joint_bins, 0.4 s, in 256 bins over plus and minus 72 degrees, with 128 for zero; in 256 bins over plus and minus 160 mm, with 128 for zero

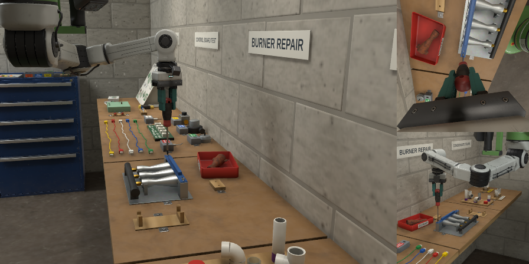R joints -82 80 79 100 -81 -102 -127, 723 242 238, 0 1 -100, -94 -35 -1, 31. Torso joints 475. Base. Camera 476 -1125 481, 25 94 -23, 97 -25 1

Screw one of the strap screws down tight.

128 130 132 128 126 132 142 1 129 128 128 128
